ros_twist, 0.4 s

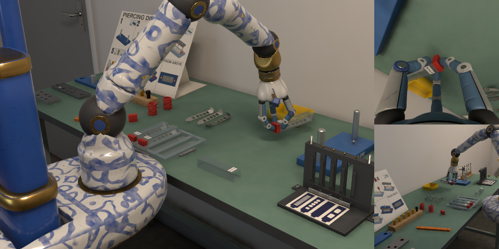R 564 -125 63, 17 -4 -98, -28 96 -9, 25, tips 0 -22 146, 13 8 148, -21 12 148. Base. Camera -534 -980 663, 61 69 -40, 74 -67 -4

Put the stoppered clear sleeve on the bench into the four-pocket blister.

twist: {linear: {x: -0.113, y: 0.201, z: 0.002}, angular: {x: 0.03, y: -0.03, z: 0.11}}
gripper: {position: 0.010}
thumb: {thumb_x: 0.000, thumb_y: 0.000, thumb_z: 0.000}
index: {index_x: 0.000, index_y: 0.000, index_z: 0.000}
middle: {middle_x: 0.000, middle_y: 0.000, middle_z: 0.000}
cmd_vel: {linear: {x: 0.000, y: 0.000}, angular: {z: 0.000}}
